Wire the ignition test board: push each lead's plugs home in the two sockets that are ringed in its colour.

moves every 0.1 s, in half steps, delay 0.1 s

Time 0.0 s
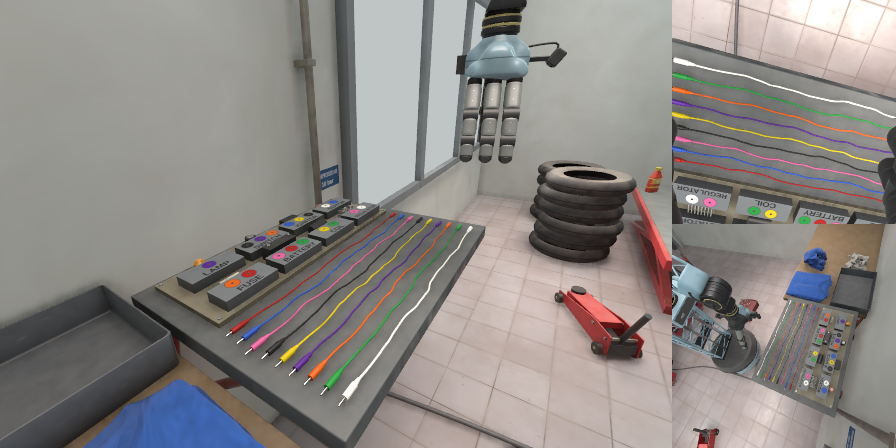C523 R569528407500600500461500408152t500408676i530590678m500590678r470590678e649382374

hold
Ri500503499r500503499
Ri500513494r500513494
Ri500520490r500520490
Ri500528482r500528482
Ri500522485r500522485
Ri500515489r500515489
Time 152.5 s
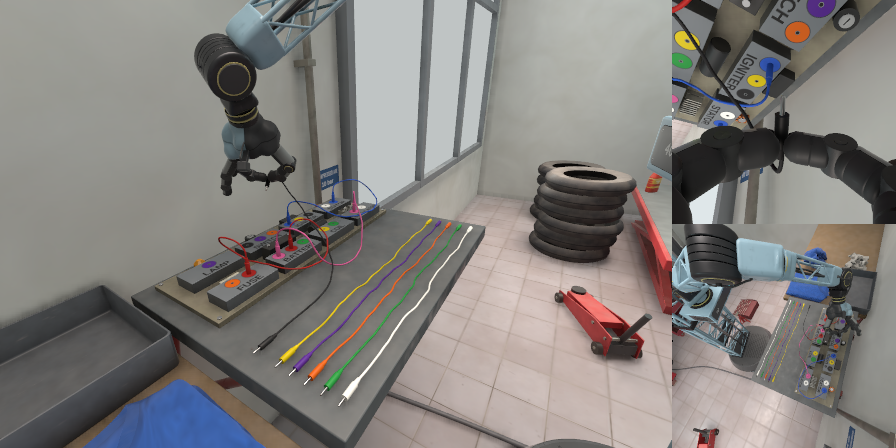C523 R454548436506582557401498513002t500485658i530595676m500510660r470595676e548433408

R453550485518544492500
R472570489517536491500
R485582494514528492500e434618454
R494586499513522493500e450612463
R499584502511520493500e464608466
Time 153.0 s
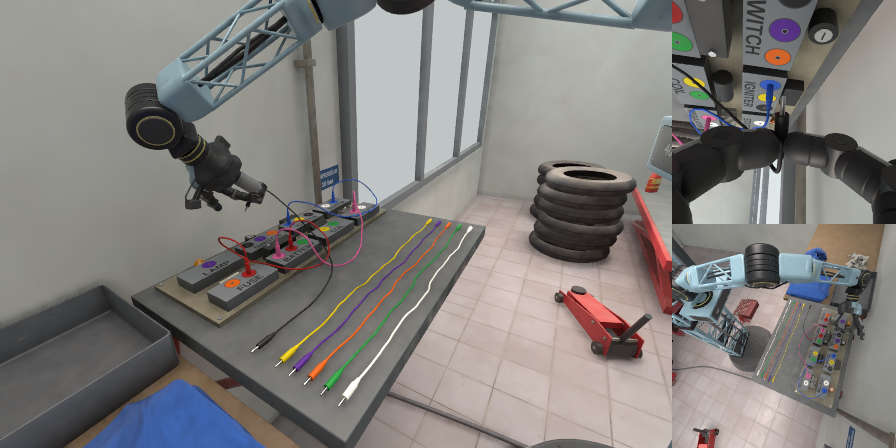C523 R444560432533573561412500547002t500485658i530595676m500510660r470595676e525461392

R502572501510514494500
R502556501506510497500
R500530500504506498500
R500512500
R500502500502500501500
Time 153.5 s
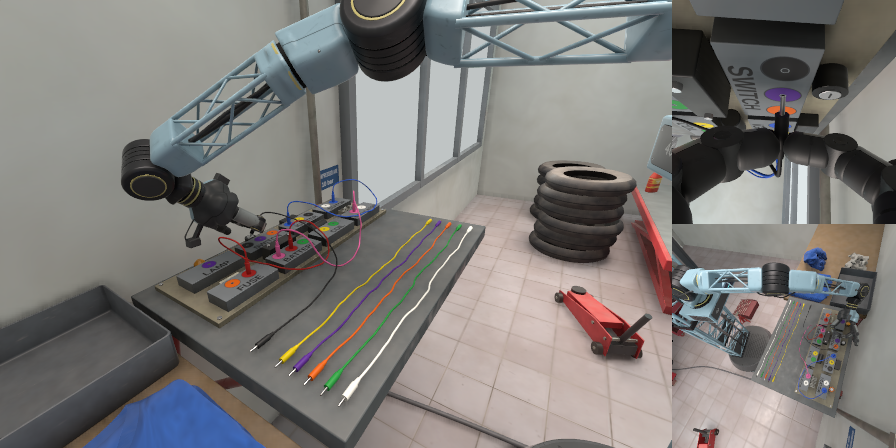C523 R443577432544567560419501558002t500485658i530595676m500510660r470595676e518482385

R500498500
hold
hold
R497508494
R494516490
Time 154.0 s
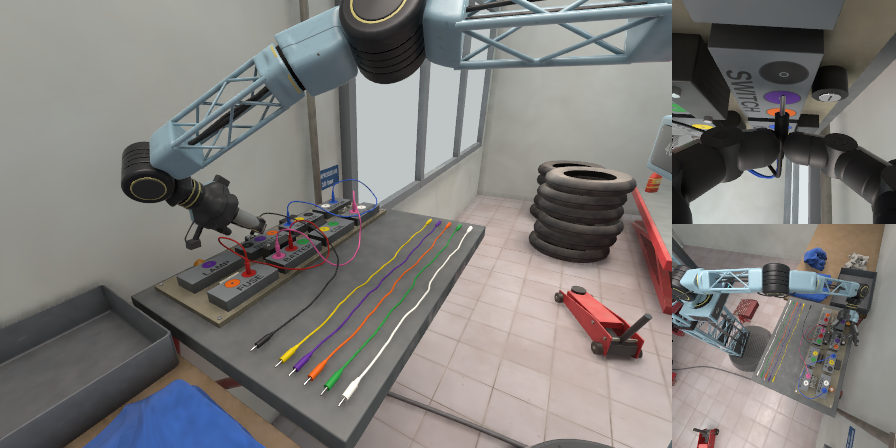C523 R443577432544567561419500558002t500485658i530595676m500510660r470595676e518482385

R493520492
R497516498
R500510500
R499506497
hold
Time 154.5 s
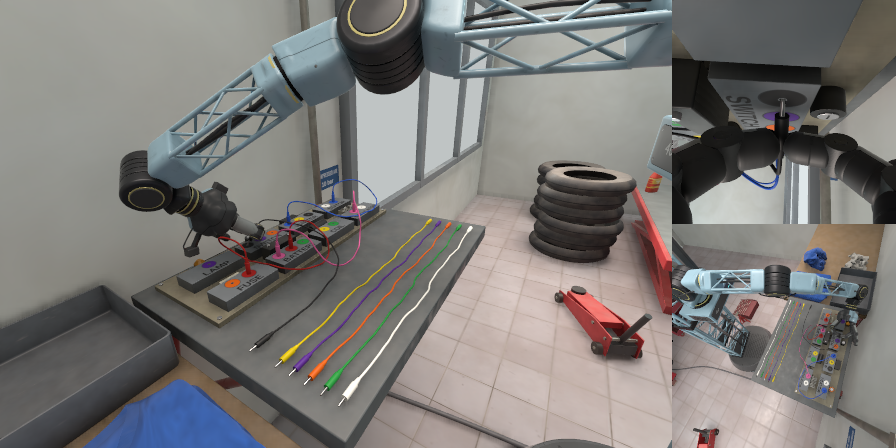C523 R442580431544567561419500558002t500485658i530595676m500510660r470595676e517486383

R498504496
R496504495
R495504493497500501500
R495500493
R495498493
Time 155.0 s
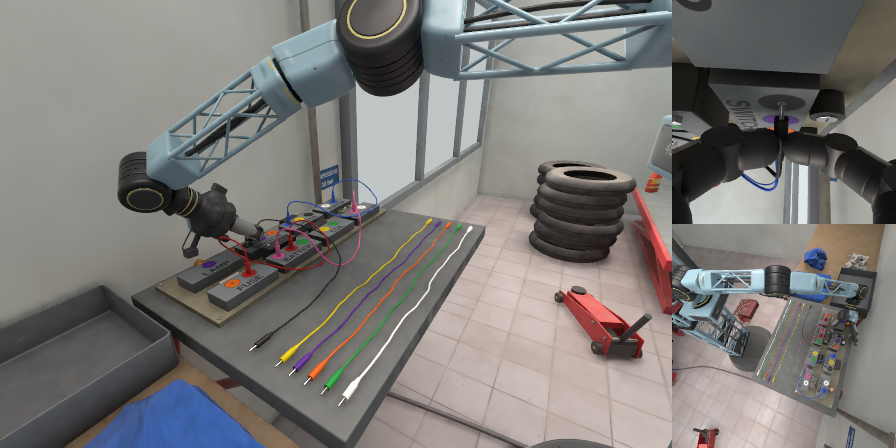C523 R442581430544567560419500558002t500485659i530595676m500510660r470595676e517487382

R493496489499500502500
R490496485496500502500
R488496484496500502500
R490498485496500502500
R490500485
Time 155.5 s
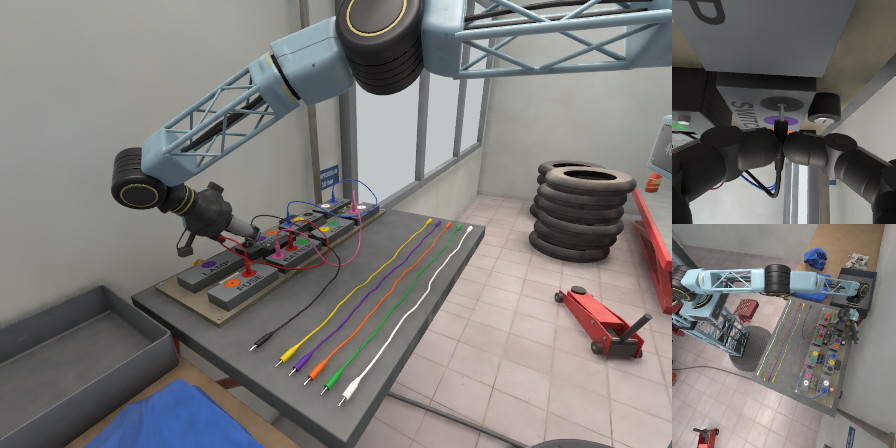C523 R440580428543569559419501558002t500485659i530595676m500510660r470595676e516487381

R493500489498500503500
hold
hold
hold
hold
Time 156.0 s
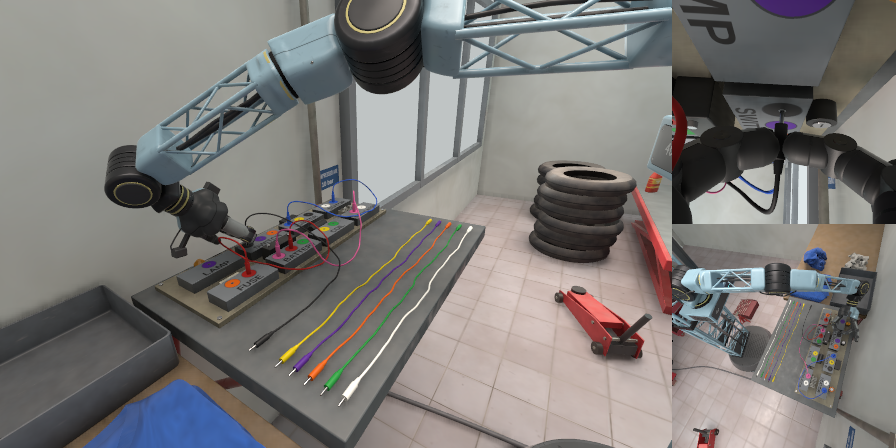C523 R439580425541570558419500558002t500484659i530595676m500509660r470595676e516486380

Rt500515490i500501499m500478484r500501499
R500504500t500521485m500469475
R500508500m500468474
R500512500t500522484m500467474
R499516502t500523484i500500501r500500501
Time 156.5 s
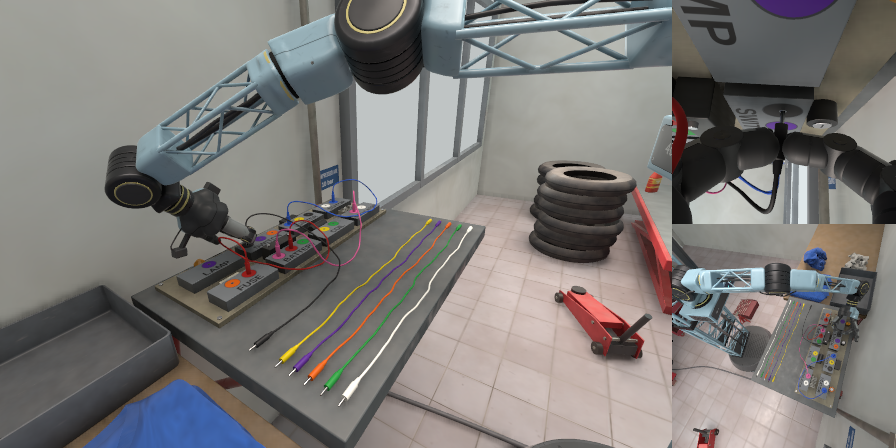C523 R439580425541570558419500558002t500484659i530595676m500509660r470595676e516486380

R499522502t500523483r500499501
R499524502
R501528503i500499500m500470478
Rt500524482m500473482
R500506504t500520486i500499500m500477485r500499500
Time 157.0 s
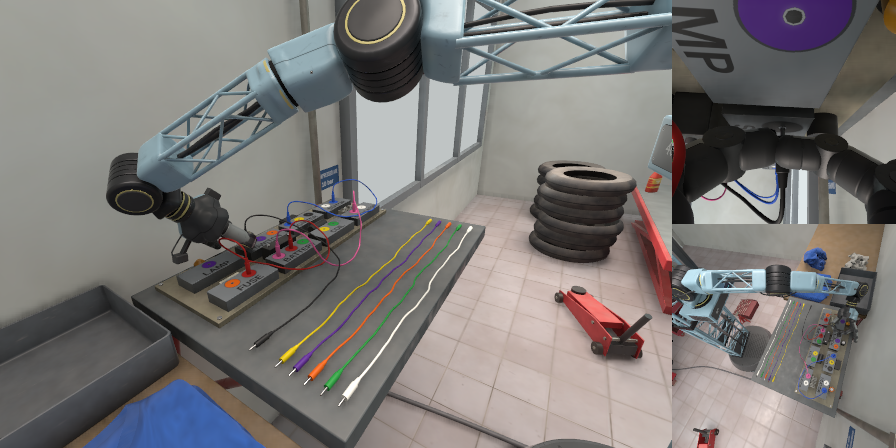C523 R439584425542570558419500558000t500486658i530595676m500503655r470595676e516490379

Rt500522484m500474482
hold
Rm500475482r500501500
Rt500516489i500508496m500483489r500509496
R500504504t500504495i500520489m500500499r500517491
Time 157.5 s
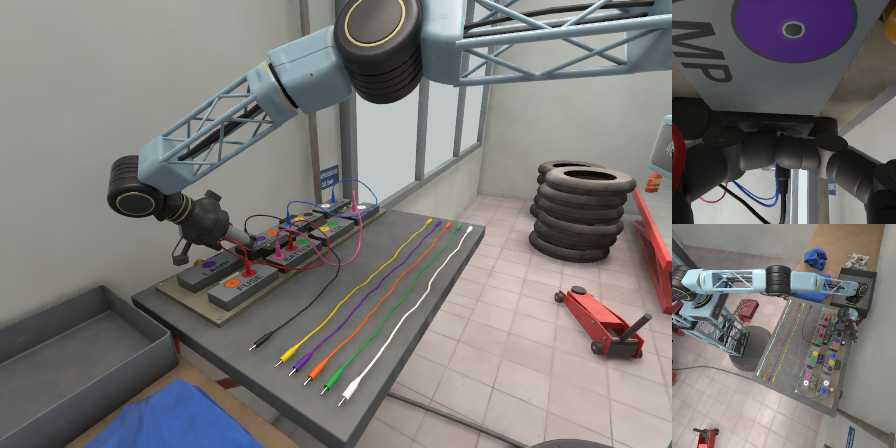C523 R438584425541570558419500558000t500486658i530594676m500503655r470595676e516490379

R500502504t500495499i500520488m500513504r500522487
R501500503t500495500i500516490m500514505r500519487
Rt500495500i500515489m500513505r500515488
R502496504m500509504r500510492e503502511
R504480505m500503501
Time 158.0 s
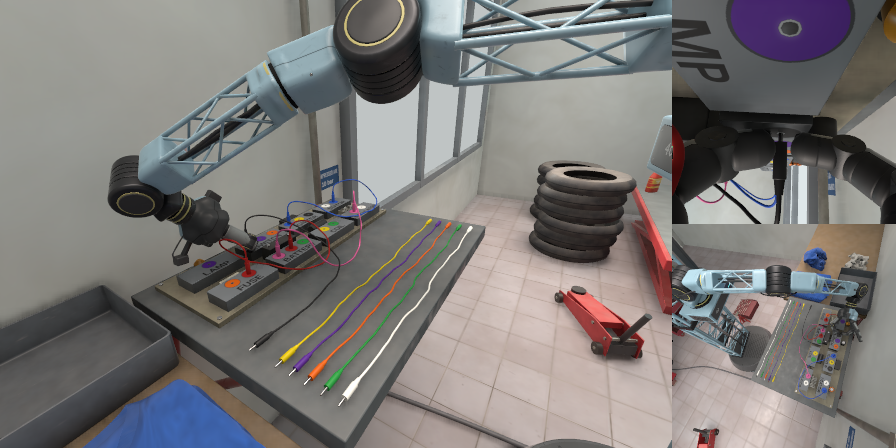C523 R438584425541570558419500558011t500481658i530620661m500516659r470620660e516489380

R507464508
R507462508
R508474507498500499500
R504490505
hold
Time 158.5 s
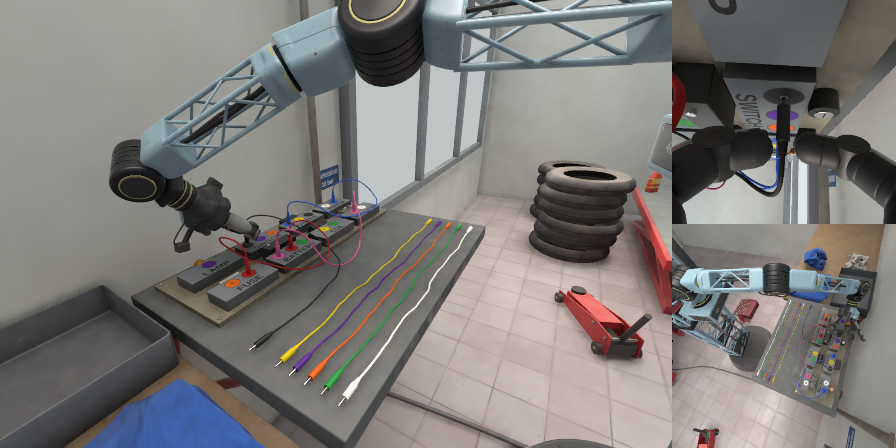C523 R440578427541571557419500558014t500480658i530624657m500518660r470625657e517483383

R500498500
hold
Rt500503500m500498500
Rt500506500m500495500
Rm500495500
Rm500495500
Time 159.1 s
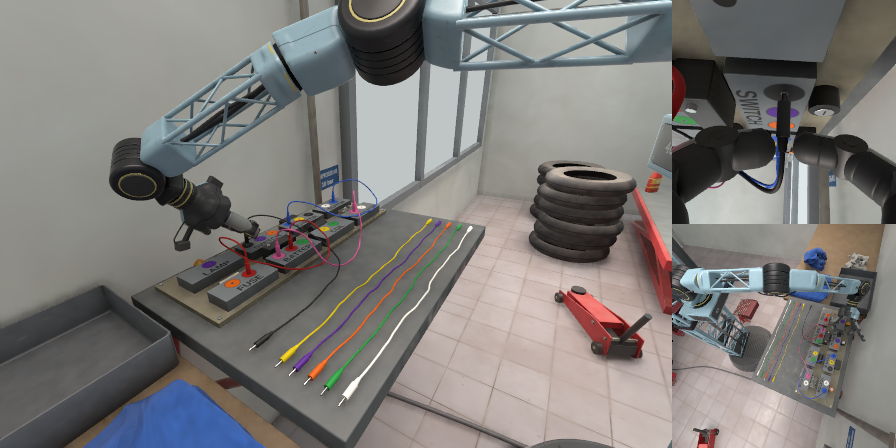C523 R440577427542571557419501558009t500483658i530624657m500515660r470625657e517483384

R500500500t500503500m500495500
Rt500503500m500495500
Rt500502498m500495497
Rt500511493i500497503m500481488r500496503
Rt500519487i500493506m500470477r500493506
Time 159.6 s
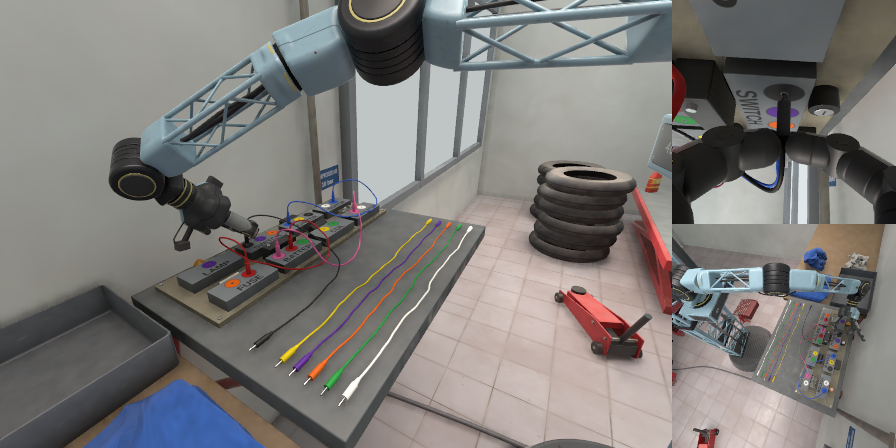C523 R440577427542571557419501558002t500486658i530624657m500511661r470625657e517483383

Rt500521485i500493506m500467474r500492507
Ri500492506r500492506
Rt500522485i500492506r500492506
Ri500492506m500466473r500492506
Ri500492505r500492505
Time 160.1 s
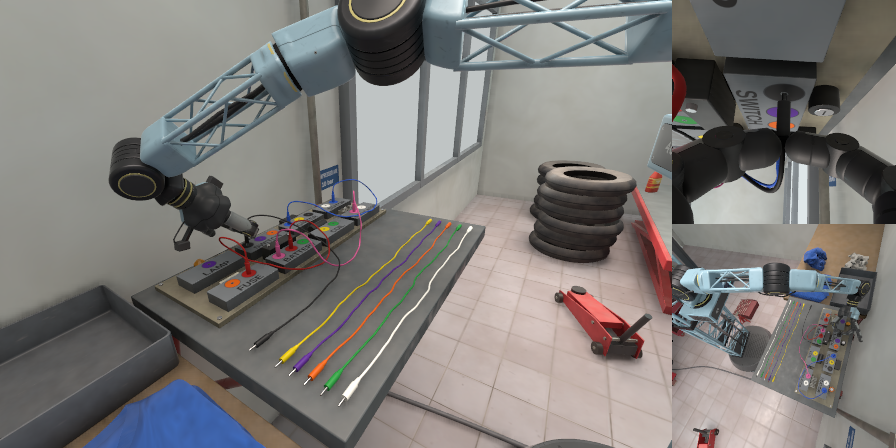C523 R440577427542571557419501558002t500486658i530614666m500511661r470613666e517483383

R500502500t500522484i500492505r500492505
R500504500
R502506501i500493504r500494503
R502510501
R502514501i500495503r500495503
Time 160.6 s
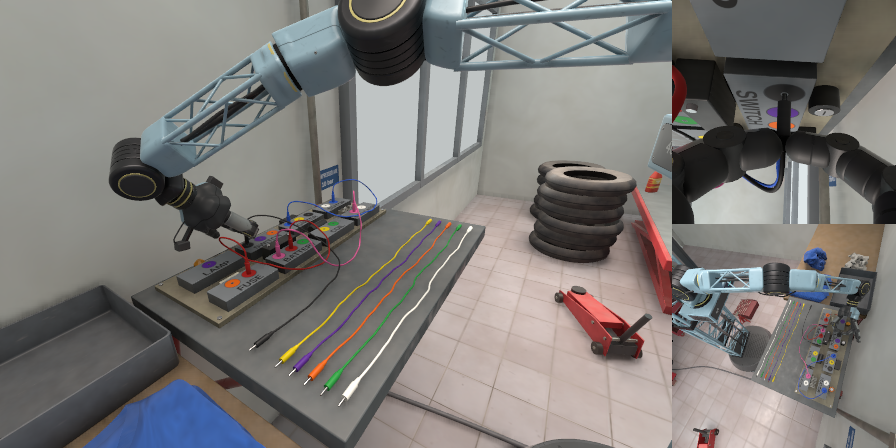C523 R440577427541571557419500558002t500486658i530603673m500511661r470603673e517483383

R502520501i500496502r500495503
R502526504
R504532505
R504532505i500498500r500499500
R504530505
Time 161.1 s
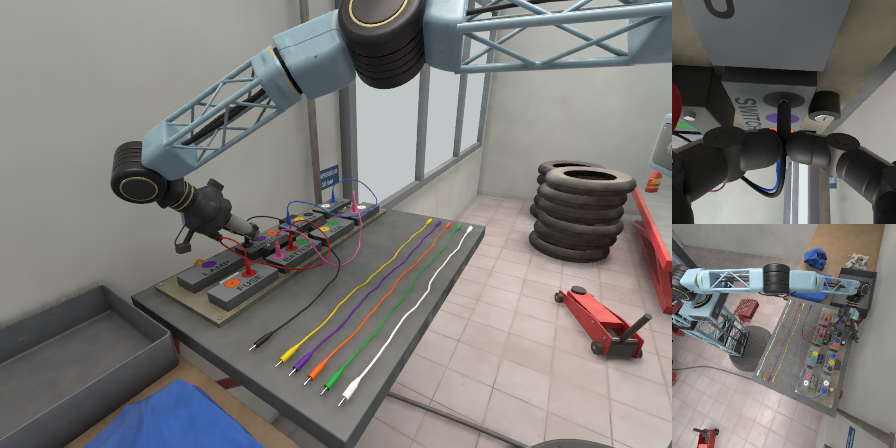C523 R440579427541571557419500558002t500486658i530598675m500512661r470598676e517484383

Ri500498501
Ri500498501r500499500
hold
Rr500498501
hold
R503524506
R505526507
hold
R505528507
hold
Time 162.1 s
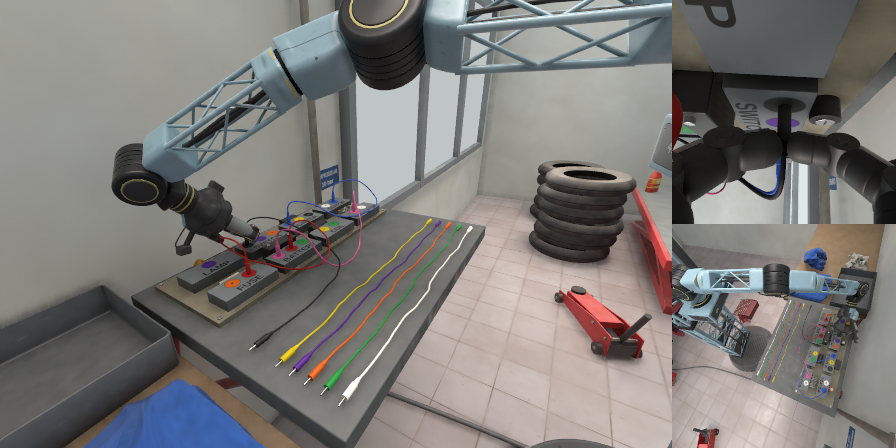C523 R440580427541571557419500558002t500486658i530595676m500512661r470595676e517485383

hold
R503522506t500519487i500503499m500468476r500502499
R503516506t500508494i500514492m500484488r500514492
R503510506t500494500i500517491m500503497r500517491
R504504505t500489501i500521487m500511499r500526483
Rt500488502i500518487m500513500r500517488
Rt500490501i500512490m500512502
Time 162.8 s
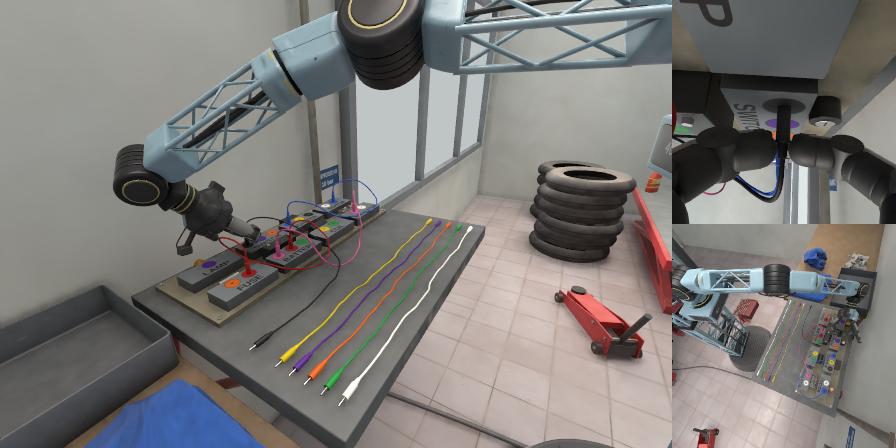C523 R441580428542571557419501558012t500481657i530615665m500516659r470616664e517485383

Rt500496500i500508493m500504501r500505495
R498496499t500500499
R498480496t500501500m500498500
R496456495
R500428500504500498500e505458503
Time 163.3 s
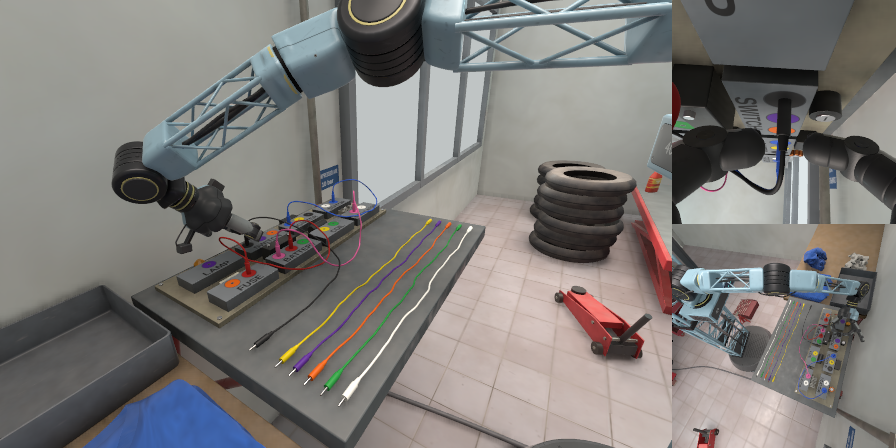C523 R440578427542571557419501558024t500475657i530625657m500523660r470624657e517483383

R507406511510500494500e505450503
R519396527516500488500e507446499
R527394538521498484500e506446497
R529414526516488488500e517426510
R526434508510476494500e530402517
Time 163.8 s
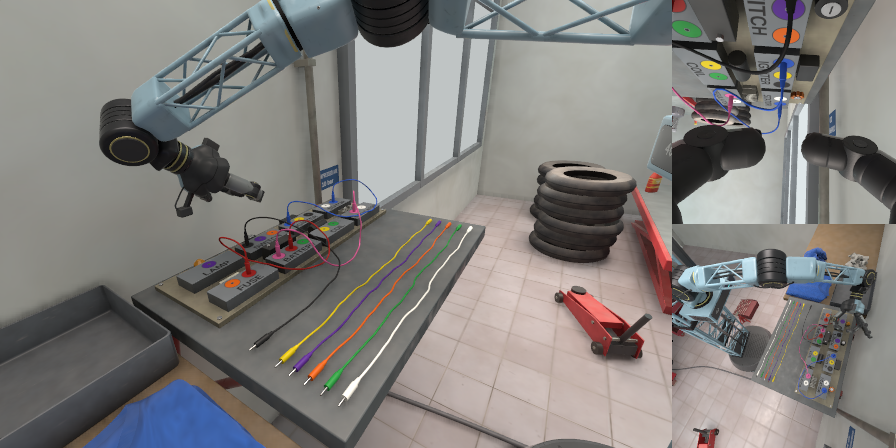C523 R444554433546560566418500557023t500475658i530625656m500522660r470624657e519470384

R524456486504466498500e539394520
R518480471496462502500e544400520
R512500459490458506500e549408523
R513504452485452506500e554412526
R514504446482446504500e560412527
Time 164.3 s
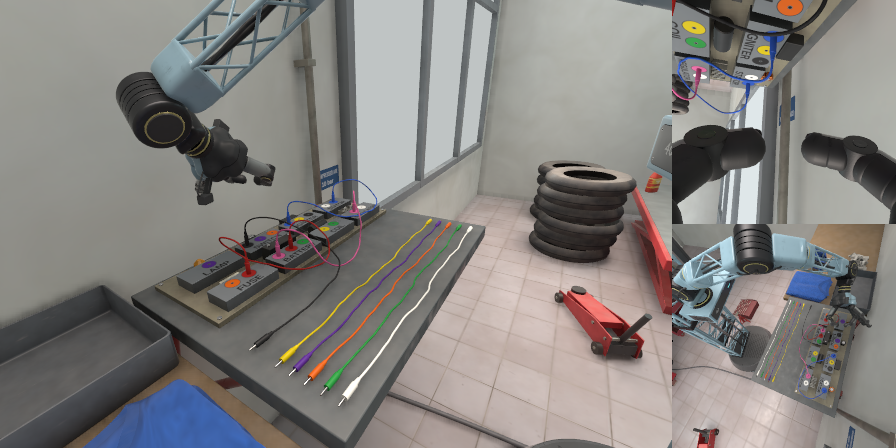C523 R448547427521561576404499527023t500475658i530625656m500522660r470624657e529445389

R515504444480444503500e564418529
R514504446478446502500e565428532
R513506448478446502500e564438534
R512504450479444500500e563446535
R512506450479444497500e562454537
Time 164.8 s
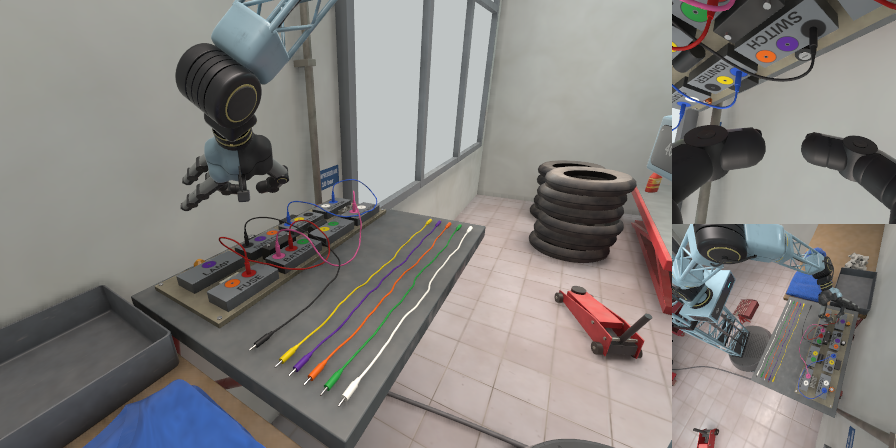C523 R451548413484573567402498478023t500475658i530625657m500522660r470624657e544425396

R511506451480444495500e560464536
R509506452481444494500e557472537
R509508452482444492500e553480539
R509508452482444492500e547488538
R508510454483444490500e543496538
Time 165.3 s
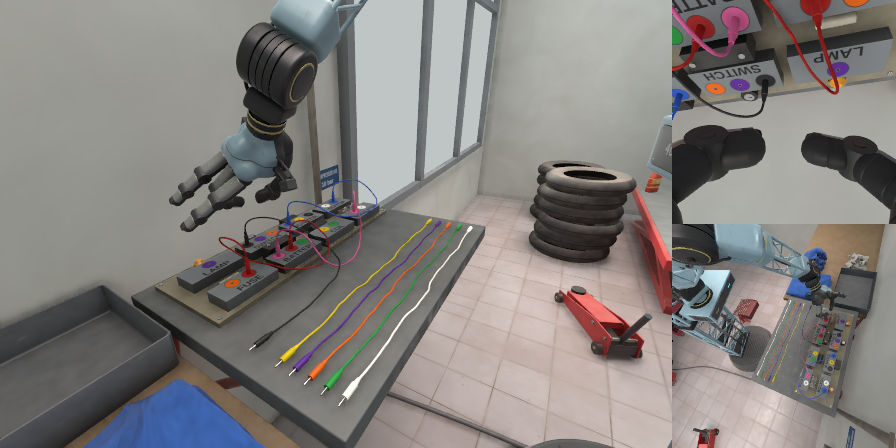C523 R454550399461583540425497434023t500475658i530625657m500522660r470624657e558416404

R505510455484446488500e534504538
R503512454486446488500e526516540
R503514458488448489500e522534554
R502512460488452489500e519546559
R502512464491454488500e513554558
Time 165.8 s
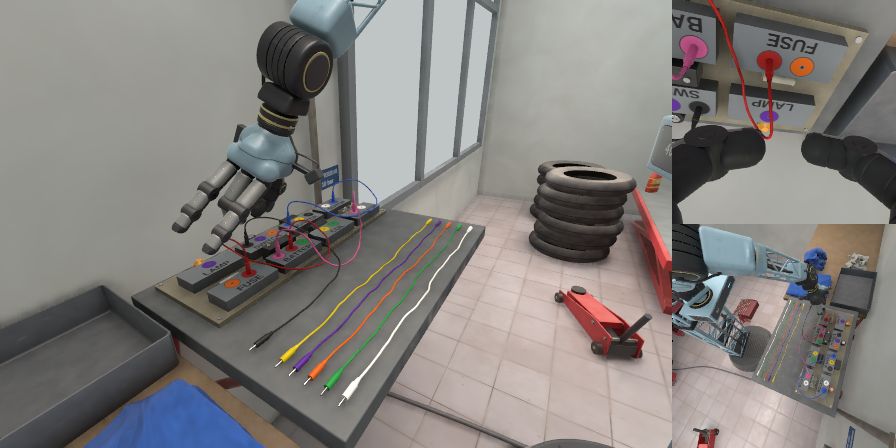C523 R456554386458590511463494407023t500475658i530625657m500522660r470624657e566418413

R499512461492452486500e507560552
R501514457494452485500e499570550
R502514455495450484500
R503516451496446482500
R501516450498444483500
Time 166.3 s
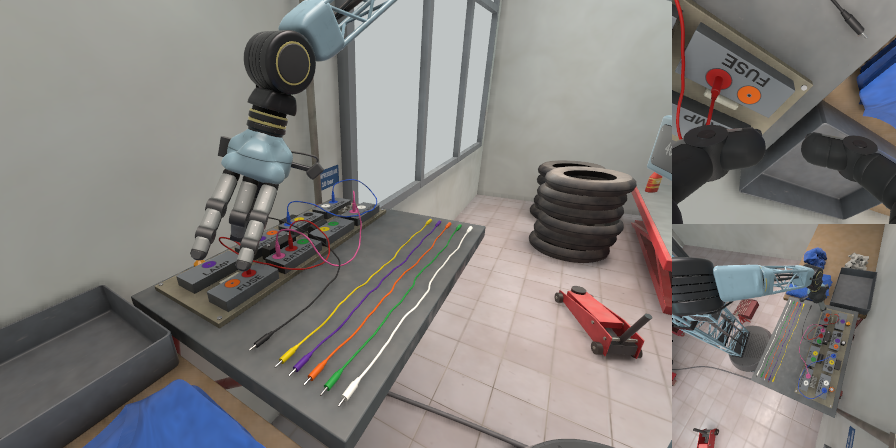C523 R457557375471595490505491400023t500475658i530625657m500522660r470624657e567433426

R502516448501446482500e463570509
R504516447501446482500
R505518446504446481500
R504526447507448483500
R504536447508450486500
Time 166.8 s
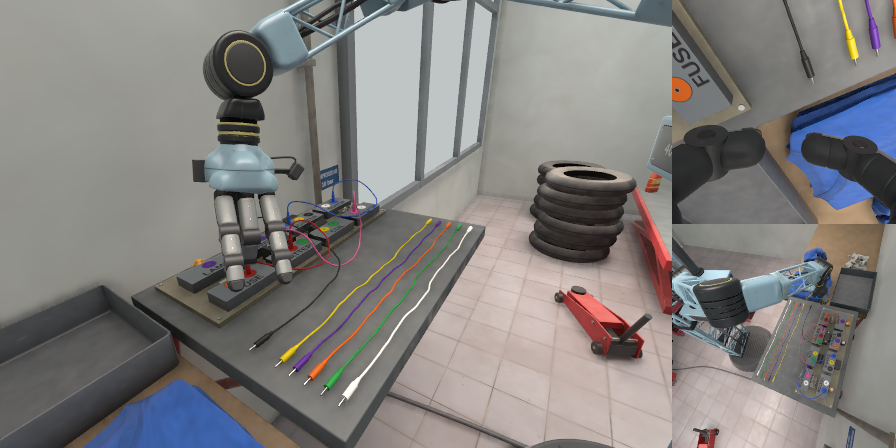C523 R458562361494598482550488414023t500475658i530625657m500522660r470624657e558449427

R504556452508454486500e440552464
R505570459507460488500e442558465
R505578466508466491500e448556466
R506574473506474494500
R505562480505482496500
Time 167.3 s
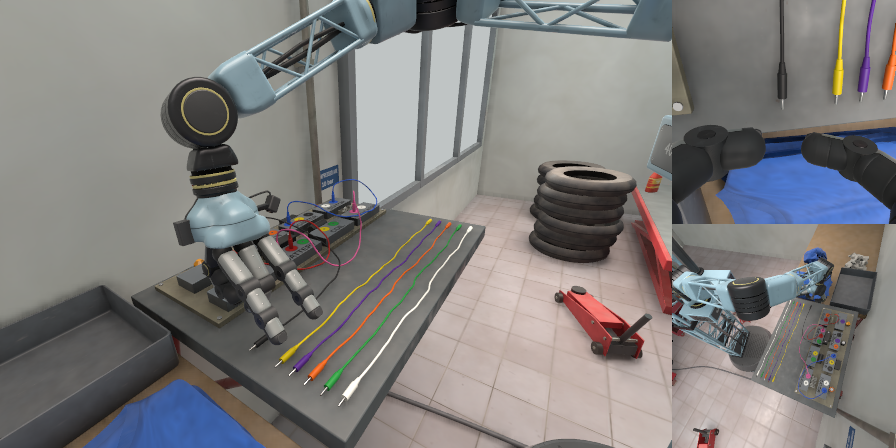C523 R460578351510599489576486437023t500475658i530625657m500522660r470624657e543462418

R503546486504488498500
R503524490
hold
hold
hold
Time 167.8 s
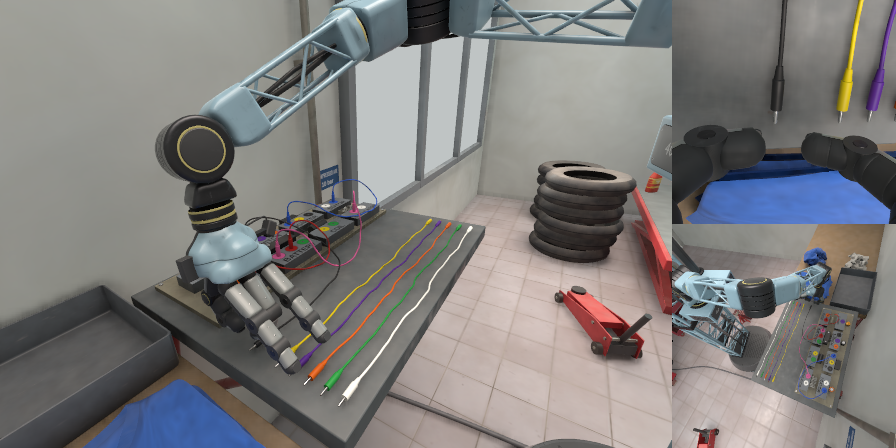C523 R461586348512599492580486442023t500475658i530625657m500522660r470624657e538468414

R501502503
R509510512500502500500t500503500m500496500
R517520523500504500500t500504500m500495500
R523528529500506500500t500504500
R524532530500506500500t500504500m500495500e521516528
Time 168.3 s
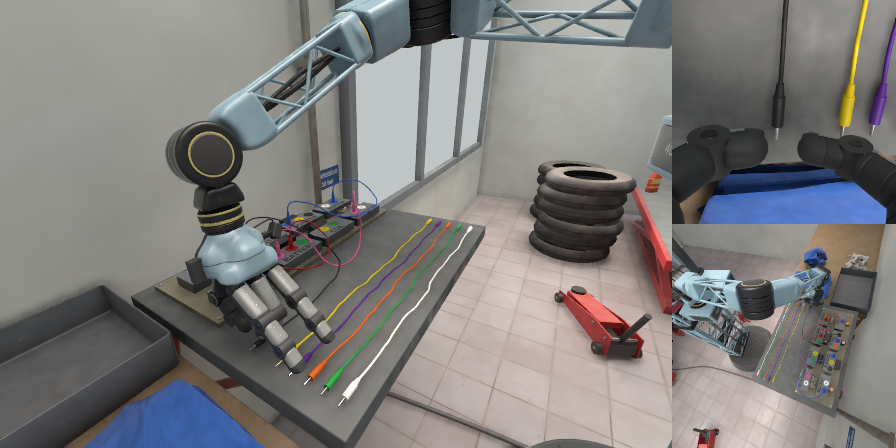C523 R463588351512599492579486441018t500478658i530625657m500519660r470624657e539468415

R517532519t500504500m500495500
R507526508t500504500m500495500
R500514500t500504500m500495500
Rt500504499m500495500
Rt500504500m500495500
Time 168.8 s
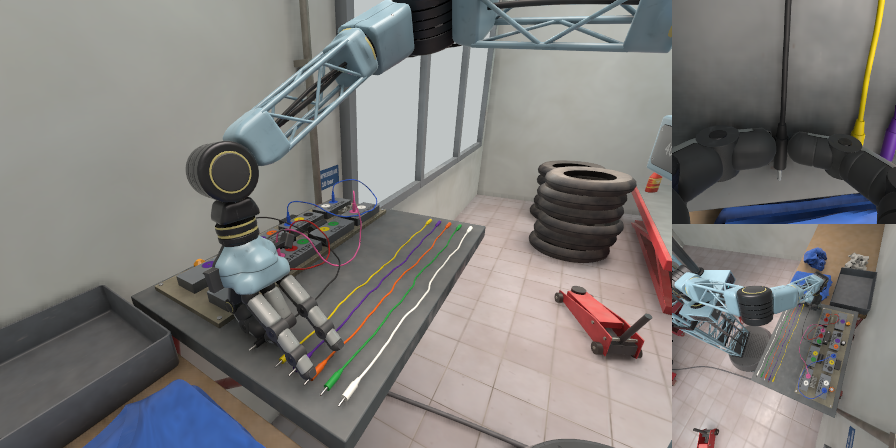C523 R465594354512599491578486439006t500483658i530625657m500512660r470624657e541471419

Rt500504500m500495500
Rt500500499m500499499
Rt500501498i500496503m500496497r500497503
Ri500493506m500495496r500495504
Rt500503498i500493506m500494497r500493505
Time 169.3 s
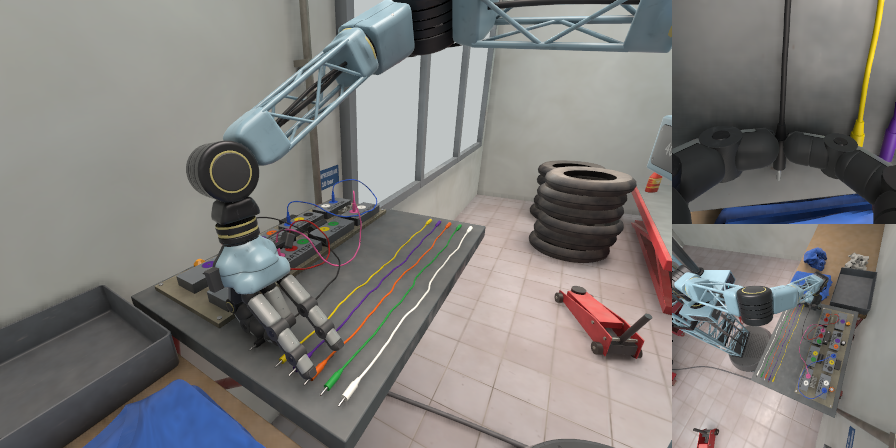C523 R465594355512599491578486439002t500484658i530623658m500510660r470623658e541471419

R500496500t500504498i500492506r500492506
R500480500i500492506m500493497
R501456503500502500500t500505498i500493505
R500426512503508499500m500492496r500496503
R501404523504516498500t500506497i500497502m500491495r500496503e524438507
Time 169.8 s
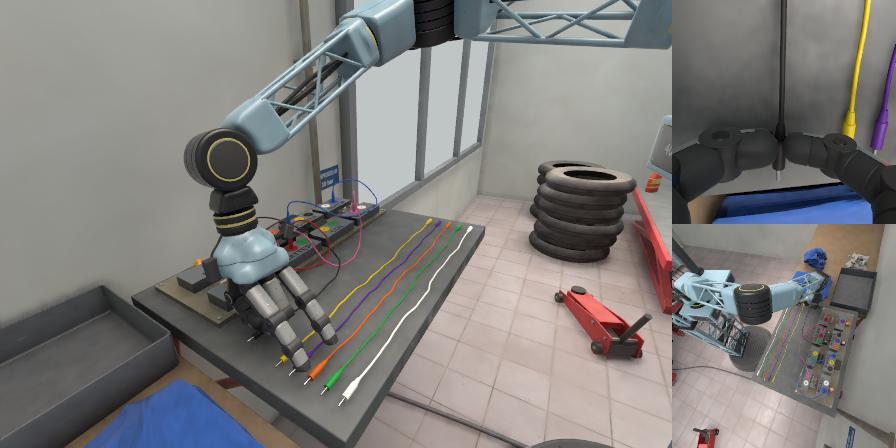C523 R466589355511599492577486438002t500484658i530612667m500509660r470615665e542468419

R501390535505526496500t500507496i500497502m500490494r500495503e533434512
R501386547506534494500i500497502m500489494r500495503e536428509
R500388560508542493500e535426504
R499396566510546490500t500508496i500497502m500488493r500497503
R500420573510552487500t500509495i500496502m500487492r500497503
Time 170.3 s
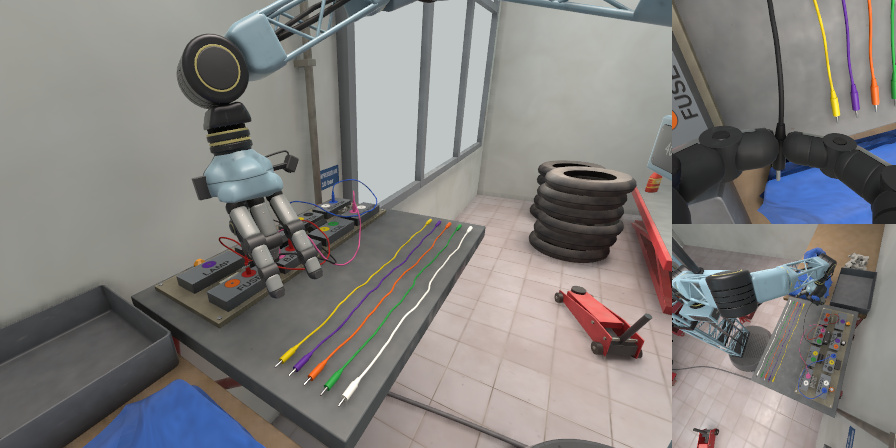C523 R466561366513599494556488418002t500484658i530609669m500509660r470608668e550450421

R500444573508554486500i500496502m500486492r500496503
R501470576506556485500t500510495i500496502m500485491e511488504
R501486579506554485500e508500507
R501496579506554485500t500510494i500497502m500484490r500497501e505506507
R501498576504554484500t500511493i500496502m500483489r500497502e501510507
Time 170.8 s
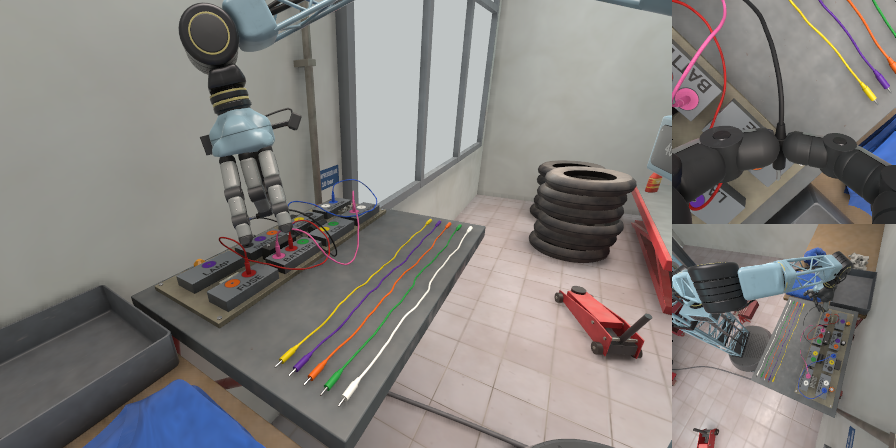C523 R466550385522597491510489401002t500484658i530604672m500509661r470604672e555442422

R502498574503554483500i500496502m500482488r500496502e501516510
R500500578500554484500t500512493i500496502r500495502
R501500579500554484500
R502498577499554486500t500512492i500496502m500481487r500496502
R502498577496554486500
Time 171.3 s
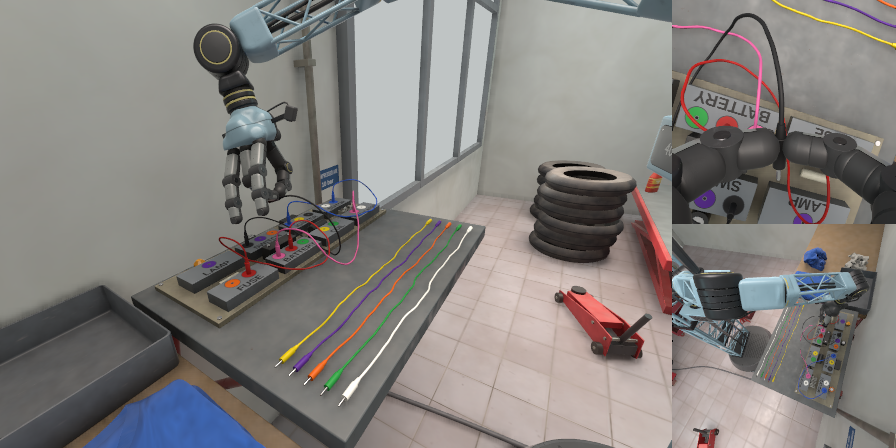C523 R467549405528594480461492408002t500485658i530599674m500509661r470598675e556446424

R503498580494554485500e510534524
R503498580493554484500e510538524
R502500577492554486500i500498501r500498501e514536524
R505498576491554488500e517534526
R505498576490554490500e521534528
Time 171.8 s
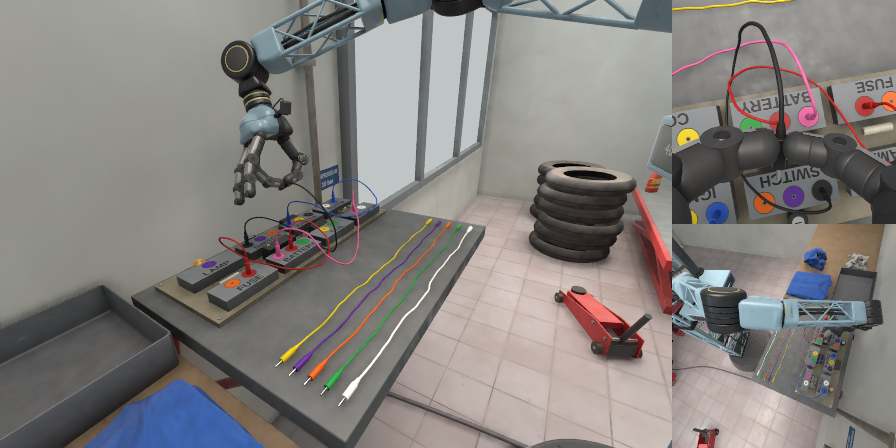C523 R467549424525588460422494438002t500485658i530596676m500509661r470596676e558454430

R504498578489554491500e524536530
R504500578489554491500
R505498576486554492500
R505498576485554494500
R507498577486552497500
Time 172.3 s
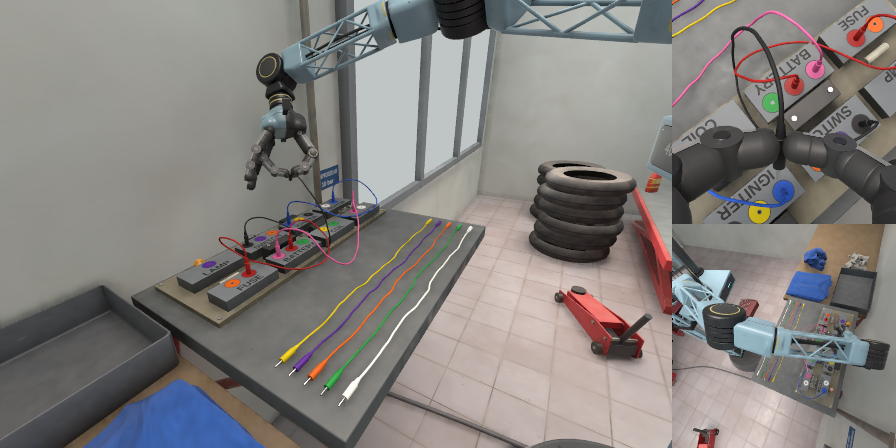C523 R468548444508582443402497482002t500485658i530595676m500509661r470595676e564463437

R508500576485552498500
R507502573486554501500
R506510570486554501500
R506528559487550502500
R505552544486544504500e558536535
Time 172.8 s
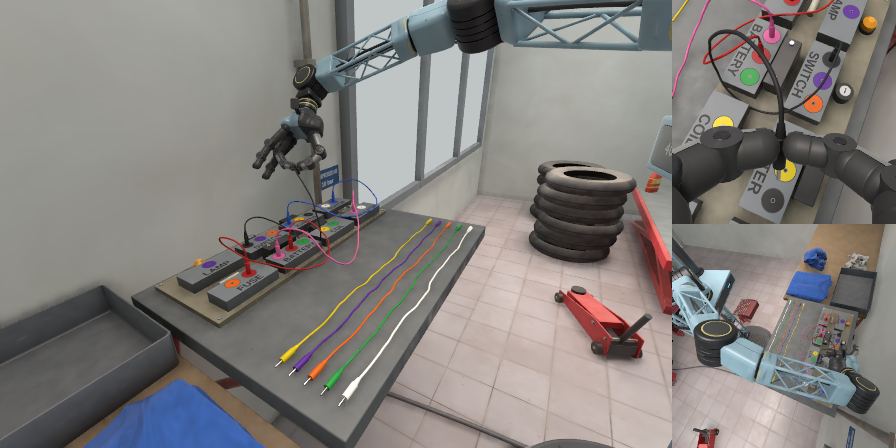C523 R469549463480574435404499529002t500485658i530595676m500509661r470595676e575469445

R503574527491536504500e556542532
R504584514494528503500
R501584503495522504500
R501580498495518504500
R501568498496514502500
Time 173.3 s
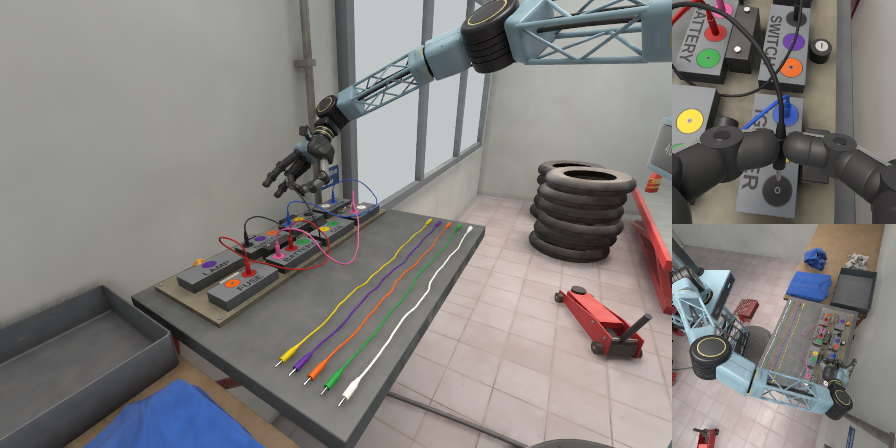C523 R469568468461568438415500553002t500485658i530595676m500509661r470595676e587479452

R501550498499510502500
R499528497
hold
R500500500500502500500
hold
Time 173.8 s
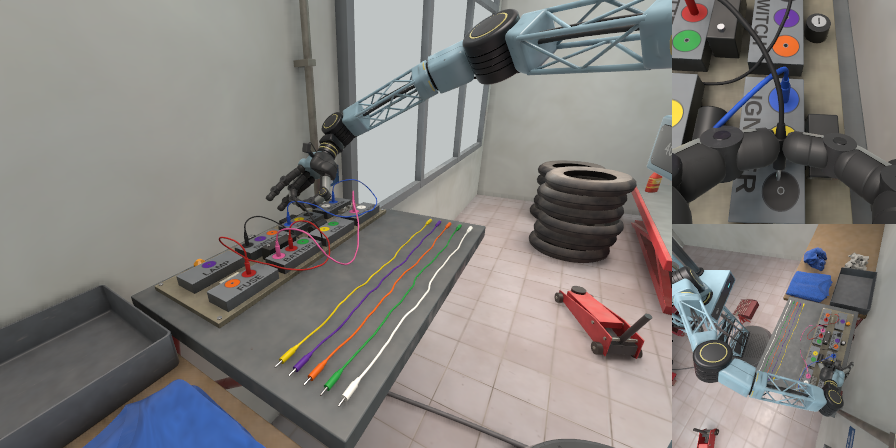C523 R469577468456567440419500558002t500485658i530595676m500509661r470595676e589485453

hold
R503506506
R506516510
R504520509
R502516504
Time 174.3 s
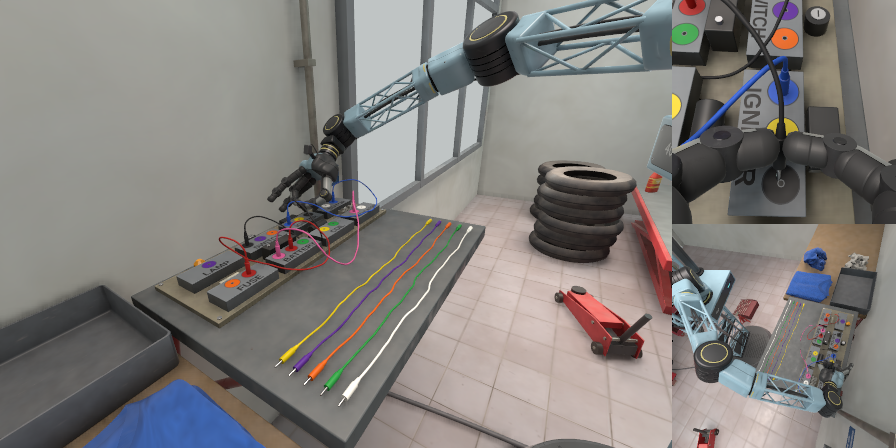C523 R470579469456567440419500559002t500485658i530595676m500509661r470595676e590486453

R500510500
R502506501
R502504504
R504502505
R504502505501500498500
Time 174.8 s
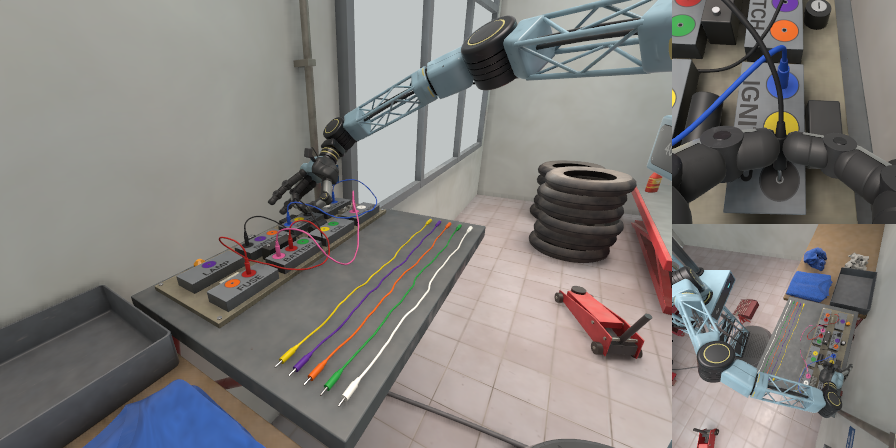C523 R470580470456567440419500559001t500485658i530595676m500510660r470595676e589488453

R506502506
R507500508503500499500
R508498509503500499500
R511496513504500498500
R512496516
